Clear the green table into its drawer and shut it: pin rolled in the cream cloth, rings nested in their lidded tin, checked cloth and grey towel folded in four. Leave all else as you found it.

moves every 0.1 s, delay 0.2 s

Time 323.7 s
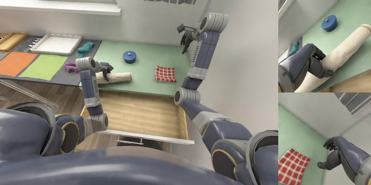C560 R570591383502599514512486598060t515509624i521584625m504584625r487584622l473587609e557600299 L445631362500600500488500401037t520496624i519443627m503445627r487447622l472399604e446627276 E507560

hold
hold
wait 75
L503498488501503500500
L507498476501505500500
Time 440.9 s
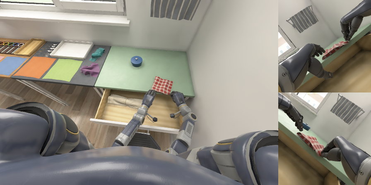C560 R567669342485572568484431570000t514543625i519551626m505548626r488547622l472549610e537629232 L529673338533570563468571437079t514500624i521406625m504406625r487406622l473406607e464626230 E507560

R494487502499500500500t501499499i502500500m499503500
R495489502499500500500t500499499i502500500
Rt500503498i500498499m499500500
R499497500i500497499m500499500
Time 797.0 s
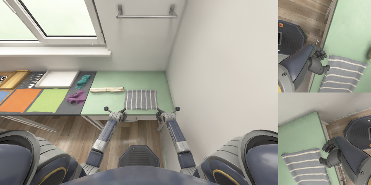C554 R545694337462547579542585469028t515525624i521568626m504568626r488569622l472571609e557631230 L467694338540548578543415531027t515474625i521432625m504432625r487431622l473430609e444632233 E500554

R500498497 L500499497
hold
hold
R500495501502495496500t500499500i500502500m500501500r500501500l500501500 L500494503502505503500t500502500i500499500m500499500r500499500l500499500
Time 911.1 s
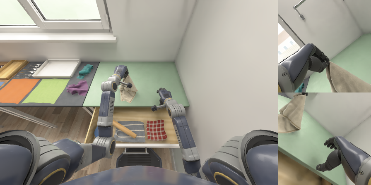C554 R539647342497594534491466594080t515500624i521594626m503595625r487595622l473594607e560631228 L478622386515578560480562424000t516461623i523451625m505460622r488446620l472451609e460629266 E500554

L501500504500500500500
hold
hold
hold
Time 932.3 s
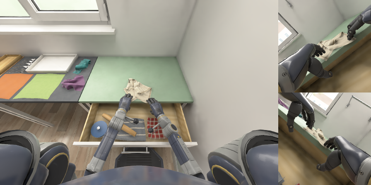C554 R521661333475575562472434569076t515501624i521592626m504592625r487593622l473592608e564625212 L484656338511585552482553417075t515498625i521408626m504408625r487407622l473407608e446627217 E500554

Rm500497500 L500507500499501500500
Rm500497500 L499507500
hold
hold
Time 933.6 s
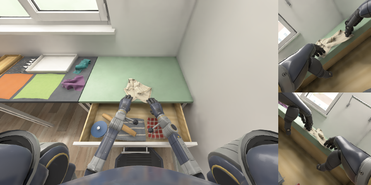C554 R521661333475575562472434569076t515501624i521593625m504592625r487593622l473592608e564625212 L484659338512585552481553417076t515498625i521407625m504407625r487407622l473407608e446627217 E500554

Rm500497500 L492503499m500502500
L490502499500501500500i500502500
L489502498500501500500
L489503498501501500500
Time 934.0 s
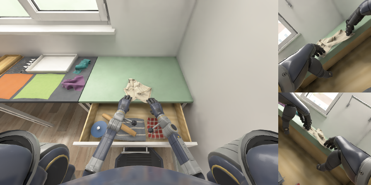C554 R521661333475575562472434569076t515501624i521593625m504593625r487593622l473592608e563625212 L481660338513584553480555419077t515498625i521406625m504406625r487407622l473407608e444627216 E500554

Ri500492500 L489503499501501500500i500502500m500503501
L489503499500501499500
L489503499500501500500m500504500
L489503498500501500500i500502500
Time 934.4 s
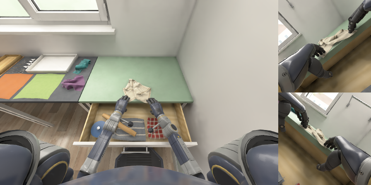C554 R521661333475575562472434570076t515501624i521592625m504593625r487593622l473592608e564625212 L477660337514583555479556420077t515498625i521407625m504406625r487407622l473407608e440626215 E500554

Ri499492501 L490503498500502500500
L490504499i500502500m500504500
L489504499500501500500
L489504498500501500500m499505500
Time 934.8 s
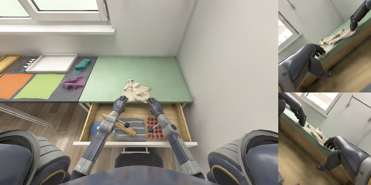C554 R521661333475575562472434570076t515501624i521592625m504592625r487593622l473592608e564625212 L473660337516582555477558422076t515498625i521407625m505407625r487407622l473407608e432625216 E500554

Rm500496500 L489504498500501500500i500502501
L489504499500501500500
L489504499500501500500
L489504499500501500500
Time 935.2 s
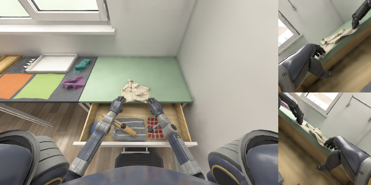C554 R521661333475575562472434569076t515501624i521592625m504592625r487593622l473592608e564625212 L469660336518580557476559423076t515498625i521407625m504407625r487407622l473407608e425623216 E500554

L489504498500501500500i499503500
L489504498500501500500m500505501
L489504499500501500500
Ri500492501m501496500 L489504499
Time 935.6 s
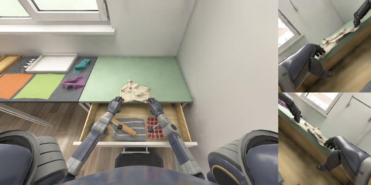C554 R521661333475575562472434569076t515501624i521592625m504592625r487593622l473592608e564625212 L465660335520579558474561425076t515498625i521408625m504407625r487407622l473407608e419621216 E500554

L489505498499501500500
L489505498500501500500
L489504499500501500500
L489504499499501500500m499506500
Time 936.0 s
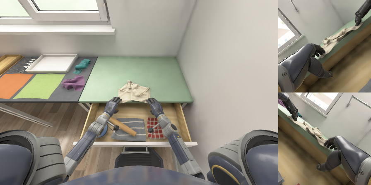C554 R521661333475575562472434569076t515501624i521592625m504592625r487593622l473592608e564625212 L461661335521578559473562427076t515498625i521408625m504407626r487407622l473407608e413618217 E500554

L489504499500501500500
L489505499500501500500
Rm500497500 L489504498500501500500
L489504498499501500500i501502501
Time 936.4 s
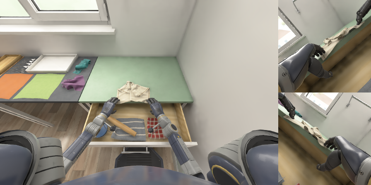C554 R521661333475575562472434569076t515501624i521592626m504592625r487593622l473592608e564625212 L457661334523577560472564428076t515498625i521408625m504407625r487407622l473407608e408615218 E500554

L489505499499501500500
L489505499500501500500
L491504499i500502500m500506500
L495504500
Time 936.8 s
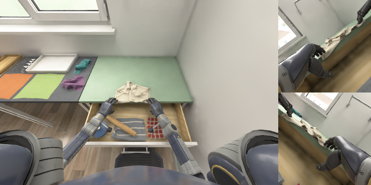C554 R521661333475575562472434570076t515501624i521592626m504592625r487593622l473592608e564625212 L452661334525576560471565430076t515498625i522407626m504407625r487407622l473407608e403612219 E500554

Ri500491500m499497500 L498504500
Li499502500
hold
R500506500t500504500i500496500m500498500r500493500l500496501 L499504501499500500500i499500500m500502500r500505500l500503501
R499505501500500500500t500510500i500494500m500497500 L499503502501500499500t500495500i500503500
R499505502502500501500t500506500i500498500m500495500r500495500 L500502502502500499500t500499500m500501500r500503500l500503501
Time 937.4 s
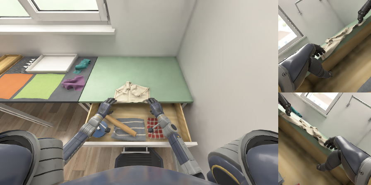C554 R521661333475575562472434570076t515501624i521592625m504592625r487593622l473592608e564625212 L451661334525576560471565430076t515498625i521408626m504407625r487407622l473407608e403612219 E500554

R499504502502501501500t500503500r500498500 L501501503503500499500t500497500i500504500m500501500r500504500l500502500
R498503503502501501500t500504500m500495500r500495500l499501499 L502500504503500499500t500495500i500505500r500502500
R498502503502500501500m500495500l499501499 L502499503503499498500t500496500i500502500m500502500l499498499
R498501503503500501500t500505500m500488500r500501500l499496499 L502499503504499498500t500499500i500503500m500503500r500503500l499497499
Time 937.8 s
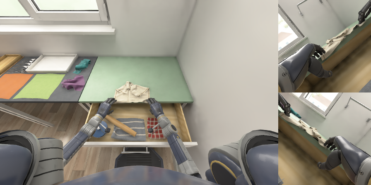C554 R521661334475572565474431567067t515509624i521591625m504590625r487586622l474584610e558625211 L452661335527572564472569433072t515496625i521409625m504408625r487413622l473414610e404613219 E500554

R498501503503500501500t500504500r500502500l499498498 L502499503504500499500t500493500i500510500m500511500r500505500l499504499
R498500503503500501500t500504500m500488500l499508498 L502498503504500499500t500490500i500512500m500512500r500511500l499506499
R499501502503500501500t500504500m500502500 L502498503504500498500i500512500m500512500r500505500
R499501502502500501500t500503500 L501499502503500499500i500507500r500504500l500501499
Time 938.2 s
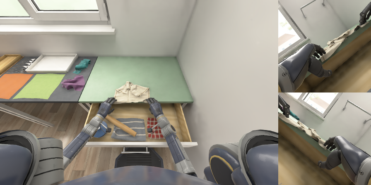C554 R520660335474568568475427564059t515513624i521590625m504585625r487585622l473580610e555625212 L452661336528569567474573437063t515492625i521414625m504412625r487416622l473416611e406615219 E500554

R499501502501500501500t500503500 L501500501t500496499i500504500m500502500r500504500l500503500
R499498502t500503500 L501500501501500500500t500499500i500503500m500503500r500503500l500502500
R499497501501500501500t500503500 L501499501t500496500i500505500m500505500r500505500l500504500
L501499501t500496500i500505500m500505500r500505500l500504500
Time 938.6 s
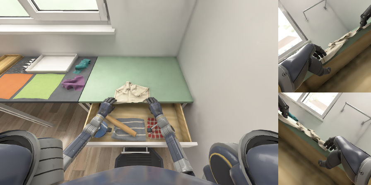C554 R520660336473566570476425561056t515518624i521590625m503586625r487586622l472590609e553626213 L453659337529565570475576440044t515481624i521422626m504422625r487424622l473423609e407616220 E500554

R500498501501500500500t500502500 L501499501500500499500t500495500i500506500m500505500r500505500
R500498502501500500500i500498500 L501499501501500499500t500496500i500506500m500506500r500505500l500504500
R500498501501500501500t500503499i500495500m501498500r500499500 L501499501t500496500i500506500m500506500r500504500l500504500
R500499501t499500500m501497500r500497500l500497500 Lt500496500i500507500m500506500r500505500l500505500
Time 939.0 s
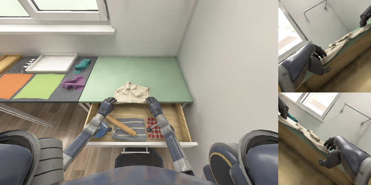C554 R519659337473565571477424560053t515520624i521590625m503586625r487586622l472590609e553626213 L453659338530564571476577441035t515477625i521427626m504426626r488430622l472427610e408616220 E500554

R500499501501500500500t500508500i500488500m500489500r500488500l500489500 L500500501501500500500t500495500i500507500m500506500r500503500l500504500
R499498501500499499500i500487501m500488501r500488500l500489500 L501499501499500501500t500495500i500508499m500507499r500504500l500505500
R499498501496499499500t500508500i500487500m500488500r500488500l500489500 L501499501496500502500t500496500m500507499
R500497501494500498500t500506500i500488500m500488500r500488500l500488500 L501499501494500502500t500496500i500507499m500507499r500503500l500504500
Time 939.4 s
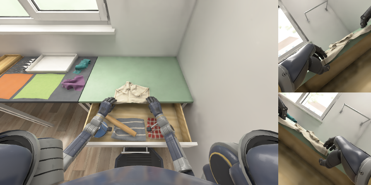C554 R519659338472564572477423559045t515523624i521584625m504582625r487581622l472585609e552626213 L453658338530562572476578442027t515473625i521431626m504430626r488435622l472432610e408616221 E500554

R500497500494500497500t500501501i500487500m500487500r500488500l500488500 L501499501493500503500t500497499i500505499m500503499r500505500l500505500
R500499499493500497500t500501500i500488500m500487500r500492500l500488500 L500499501492500503500t501490497i500509498m500505498r500505500
R500501500492500497500t500502500i500493499m500500499r500494500l500494500 L501499501493500503500t501483494i499512496m500506497r500504500l500504500
R501501501494501498500t500504500i500498499l501495500 L501499500494500503500t501485495i499512497m500506498
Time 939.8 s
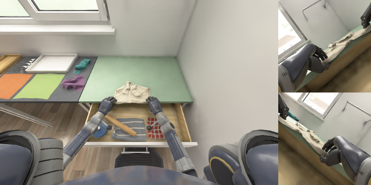C554 R519657338473569567475427564023t515531624i521569626m504570626r487565622l472569609e557627214 L454657339528568568474573437017t515468624i521436626m504435626r488439622l472437610e406615221 E500554

R501502501 Lr500502499
Rt500503499i500494499m500495499l500497500 Lr500502499
Rt500504498i500492499m500493499r501498499 Lt501495498i500509497m500503499l500501500
Lt501494498i500510497
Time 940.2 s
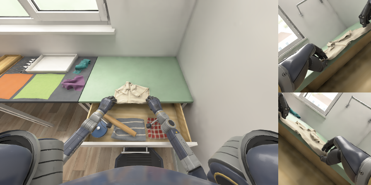C554 R518656339475574562473433569019t515534625i521565626m504569625r487560622l473562609e567627218 L454656339526574562472567432000t516455620i521440625m504440624r488443621l472441610e403614222 E500554

Rt500503499m500497500r500498499l500499500 Ll500501500
R501504499496500498500t500503499i499493498m500497500e520498509 L500502500497500501500m500503499
R501503500493500497500t500503499i499492498e534497519 L500501501494500503500i499509497m500504500l500501500
R501502501492500497500t500504499i499492498m500496499l500499500 L500500501492500504500t500494498
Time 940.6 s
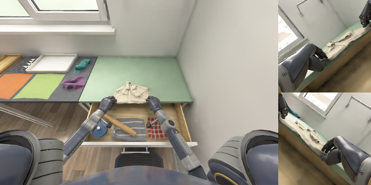C554 R519656339476574562474433569010t516538623i522563626m504564625r488558621l472560609e571626219 L454656339526574562472567432000t516454621i521441625m504441624r488444621l472442610e403614223 E500554

R501502501492500497500t500504499i500492498 L500500501492500504500i499509497l500501500
R501502501492500496500t501505499i500492498m500496499l500499500 L500500501492500503500t501493497i500509497l501502500
R500502501492500496500t501505498i500492497l501499500 L500500501492499503500i500510497m501503499
R500502500t501505498i499492497m500495499l501499500 L500501501
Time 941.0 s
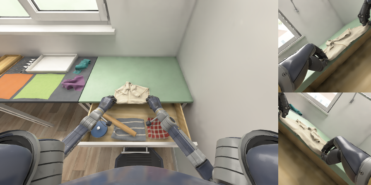C554 R518655339478581554471442576004t516543622i521560625m504562625r487558621l472558609e583625229 L454655340523581554469559425000t516454621i521442625m504442624r488444621l472443610e399611226 E500554

Rt500506498i499491498r500499500l500498500 L500502500498500501500
Rt500507498i499492498l500499500 Lt500492497m500503499
Rt501508497i500491497m501495498l500499500
Rt501509496i500490496m501495498r500499500l500499500
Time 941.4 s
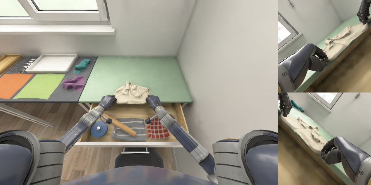C554 R518655339480584550469446579000t516544621i521557625m504560625r487557621l472557609e585624231 L454655340521584550468554422000t517455621i522443625m504442624r488444621l473445610e398611228 E500554

hold
Rl500499500
Rm500496499r501499500
Ri499490497
hold
Rr500499500
R501502500499501499500t501509497 L500499500
R501500500499502499500 L500497500500499500500
R501497500r500499500l500499500 L500495500m500503499
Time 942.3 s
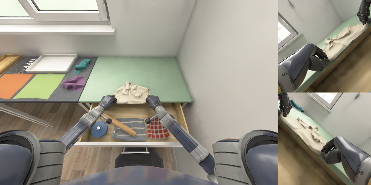C554 R518655339480584550469446578000t516544621i521557625m504559625r488555621l472555609e585624231 L454655340521584550468554422000t517455621i522443625m504443624r488444621l473445610e398611228 E500554

R501495500500502500500t501510496i499490496m500496499 L500493500500499500500l500501500
R499493501501502500500i499489496e498501501 L498492500500499500500t500494498i499509497m500501500
R499492501501502500500r500499500l500499500 L497491501t501493498m500501500
R498491502500503500500 L496491502501498500500t501492497i499510497
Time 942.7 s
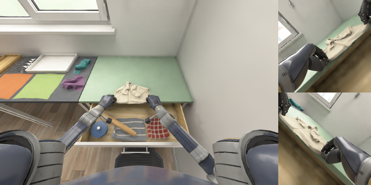C554 R518653339482585550471447580000t516545622i521557626m504557624r488554621l472555609e584625231 L454653340520584550469554422000t516454621i522443625m504444624r488444621l473445610e398611227 E500554

R499491503500503500500 L495490503501497500500t501491496i499511496m500502499
R498490503501503500500r500499500 L494490503m500503499l500501500
R498490503501503500500m500497499 L495490503500498499500t501490496
R498490504500503500500 L495490504
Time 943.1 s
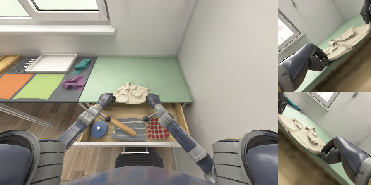C554 R518650340484585551474447581000t516544622i521557626m504557625r488553621l472554609e582626232 L452649341519584551471554421000t516455621i522443626m504444624r488444621l473446610e398611226 E500554

R498490504500503500500r500499500 L495490504501498500500
R498490503501503500500 L494490503501498501500
R499490503501503501500t501511496 L494489503501497500500
R498490503501503501500r500499500 L495489503
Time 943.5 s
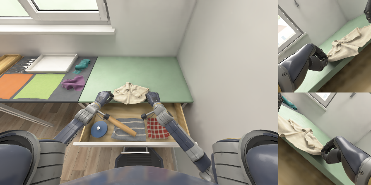C554 R517645343487584552478446581000t516544622i521557626m504556625r488552621l472554609e577628233 L449645343517584552474555421000t516455622i522443626m504445624r488444621l473447610e397610227 E500554

R498490503501503500500 L495491503500498500500
R499494502i499488496m500496499l500499500 L497495502i499511496
hold
Rm500496498r500499500 L501499499
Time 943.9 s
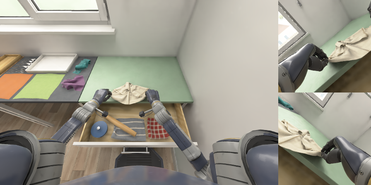C554 R516641344489583554482445582000t516545622i521557626m504556625r488551621l472554609e573629234 L446641345516584553476555420000t516455622i522443626m504445624r488444621l473447610e396610228 E500554

Rt501512495 L501499499
Ri499488495
hold
Rr500499500
hold
L501499498
hold
Rr500499500
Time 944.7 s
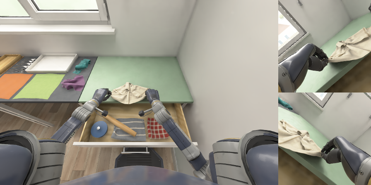C554 R516641344489583554482445582000t515545622i521557626m504556625r488550621l472553609e573629234 L446640345516584553476555420000t516455622i522443626m504445624r488444621l473447610e397610228 E500554

hold
hold
Le508506497
Le513510495
Le513510495
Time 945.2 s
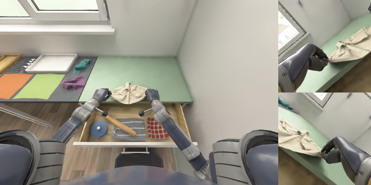C554 R516641344489583554482445582000t515545622i521557626m504556625r488549621l472553609e573629234 L447640345516584553476555420000t516455622i522443626m504445624r488444621l473447610e397610227 E500554

Le513510495
Le514510495
Le516510496
Le518511496
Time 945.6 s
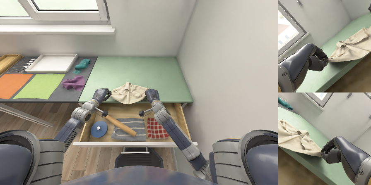C554 R516641344489584554482445582000t515545622i521557626m504556625r488549621l472553609e573629234 L446640345516583553476555420000t516455622i522443626m504445624r488444621l473447610e402614225 E500554

Le519511496
Le520511496
Le523512497
Le525512497
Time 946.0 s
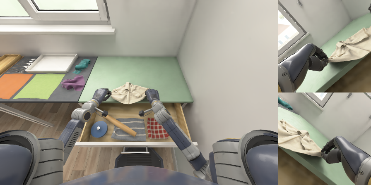C554 R516641344489583554482445582000t515545622i521557626m504556625r488549621l472553609e573629234 L446640345516583553476555420000t516455622i522443626m504445624r488444621l473447610e410619223 E500554

Le526511498
Le527511499
Le528510500
Le527509502
